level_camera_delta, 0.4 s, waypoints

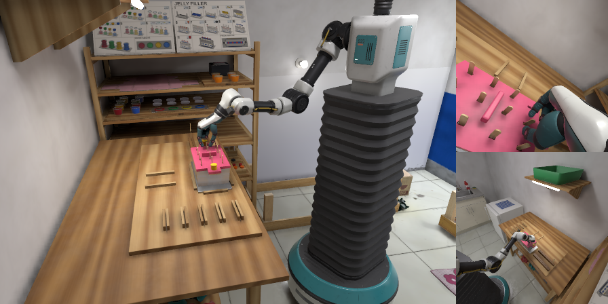R -101 503 1262, -6 100 -5, -99 -7 -13, 8, tips 15 30 124, 15 64 125, 7 42 70, -10 40 62, -21 39 56. Base. Camera 630, -1 39 92, 100 2 0

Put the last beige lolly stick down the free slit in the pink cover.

R495496499500500500499t500500500i500499500m500501504r500500503l500500503 B500500500
